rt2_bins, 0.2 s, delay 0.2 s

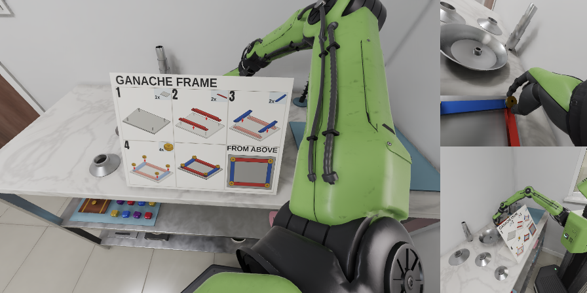R 595 -476 42, 0 0 -100, 98 18 0, 5, tips 3 33 125, 28 61 126, 7 45 69, -10 42 62. Base. Head -38 48. Camera 113 -49 448, 53 -41 -74, -62 -79 0

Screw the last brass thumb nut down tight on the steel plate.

0 128 128 128 128 128 128 255 131 129 127 126 129 128 128 128 128 128 128 128 128 128 128 128 128
